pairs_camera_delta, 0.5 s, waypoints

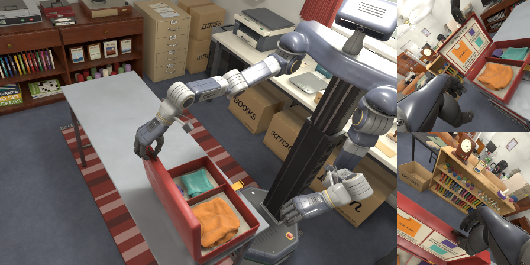R -163 76 975, -9 70 70, -85 31 -42, 18, tips 15 31 123, 21 64 125, 4 65 125, -13 62 122, -28 64 109. L 324 291 994, -27 71 65, 96 12 27, 45, tips 15 -17 124, 21 -77 125, 4 -77 125, -13 -77 122, -27 -79 109. Base. Camera 1120, 13 -72 -68

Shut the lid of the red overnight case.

R: position x=+0 y=+1 z=+2 rotation rx=+0.1 ry=+0.1 rz=-0.1 grip=-18 thumb thumb_x=+1 thumb_y=+12 thumb_z=-3 index index_x=+0 index_y=-6 index_z=-1 middle middle_x=+0 middle_y=-5 middle_z=-1 ring ring_x=+0 ring_y=-2 ring_z=+0 little little_x=+0 little_y=-2 little_z=+0 | L: position x=-1 y=+0 z=+0 thumb thumb_x=+0 thumb_y=+0 thumb_z=+0 index index_x=+0 index_y=-1 index_z=+0 middle middle_x=+0 middle_y=+0 middle_z=+0 ring ring_x=+0 ring_y=+0 ring_z=+0 little little_x=+0 little_y=+0 little_z=+0 | base forward=+0 left=+0 turn_left=+0.0
